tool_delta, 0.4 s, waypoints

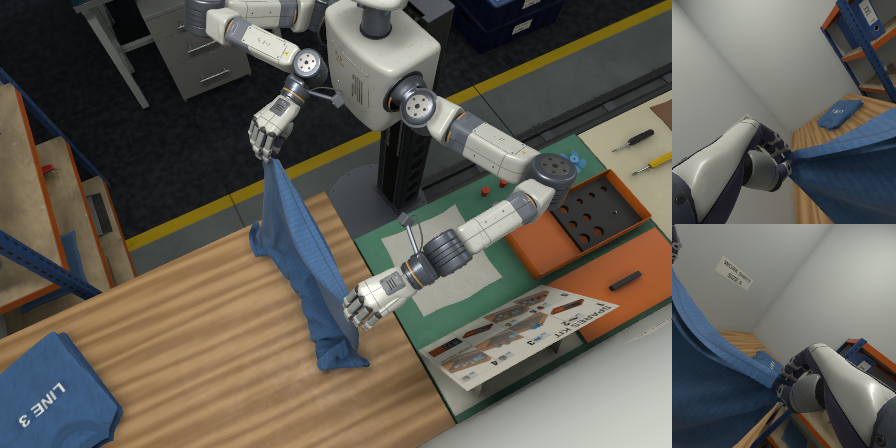R -195 969 632, -31 86 -40, -52 -50 -69, 0, tips 16 47 121, 20 62 126, 3 59 125, -13 53 122, -28 55 109. L 1 969 259, -44 87 -23, 77 50 40, 0, tips 17 -45 122, 22 -60 125, 4 -59 125, -12 -53 122, -28 -55 109. Base. Camera 2201, -4 91 42, 100 4 0

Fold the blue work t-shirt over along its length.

R502500500500500499500t502522488i500479492m501491496r500500500l500500500 L498502499500500499500t502478489i498518493m501509496r500500500l500500500 B501500498
